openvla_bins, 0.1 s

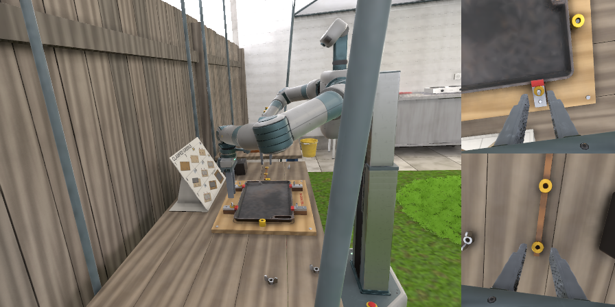R 229 58 1772, 8 96 27, -98 2 21, 42. L 5 170 1189, 8 96 27, -17 28 -94, 34. Base. Camera 1372, -8 -96 -27

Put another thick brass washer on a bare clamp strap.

129 133 129 128 128 128 83 128 128 128 128 128 128 68 128 128 128
